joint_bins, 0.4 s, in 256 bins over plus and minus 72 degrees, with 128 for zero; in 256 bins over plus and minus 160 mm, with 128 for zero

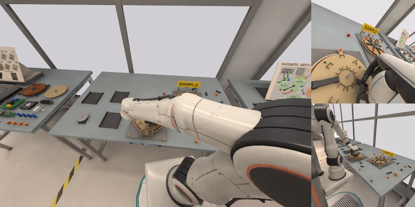R joints -39 -11 137 -63 79 97, 400 100 39, 0 0 -100, 50 -87 0, 1, tips 24 50 155, 26 80 156, 9 64 89, -15 61 79, -31 59 72. Torso joints 424. Base. Head -8 47. Camera 19 146 631, 68 -10 -73, -14 -99 0

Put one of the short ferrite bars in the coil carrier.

128 128 128 128 127 128 0 128 128 128 128 128 128 128 128 128 128 128 128 128 128 128 128 128 128 128 128 128
